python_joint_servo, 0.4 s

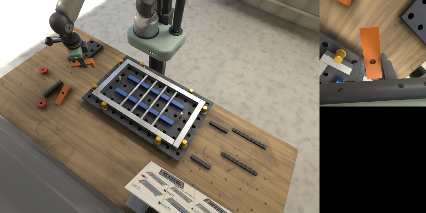R joints 5 22 3 105 -3 60 44, 500 -28 143, -12 -2 -99, -69 -71 10, 30. Torso joints 521. Base. Camera 829 557 807, -44 -22 -87, -55 83 7
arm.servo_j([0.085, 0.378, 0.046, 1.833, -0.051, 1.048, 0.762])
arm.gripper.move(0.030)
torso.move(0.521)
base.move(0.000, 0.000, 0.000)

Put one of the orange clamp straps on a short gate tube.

arm.servo_j([-0.055, 0.307, 0.025, 1.936, -0.019, 0.973, 1.164])
arm.gripper.move(0.000)
